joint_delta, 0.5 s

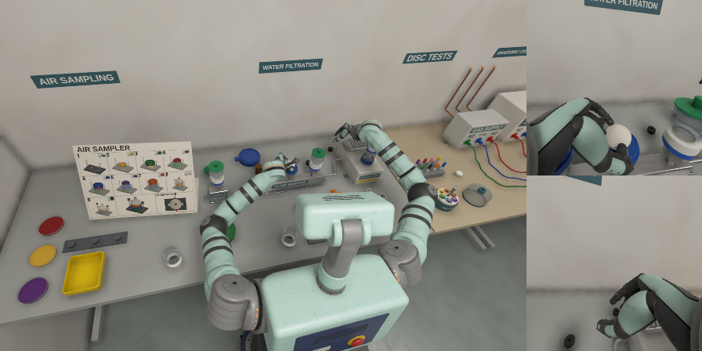R joints 71 67 -38 81 85 -74 91, 686 -326 206, 29 47 -84, 85 -52 0, 18, tips 13 18 105, 13 61 105, 6 37 63. L joints 73 20 -43 88 51 -76 118, 617 -102 149, 15 -72 -67, -98 -21 1, 22, tips 14 -15 91, 14 -62 92, 5 -37 55. Torso joints 207. Base. Camera -136 251 996, 63 -20 -75, -24 -97 6

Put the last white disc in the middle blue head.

R499498499499499501499501t500500500i500500500m500500500 L497482480467471537499485t500497499i501505499m500500501 T501 B500500500
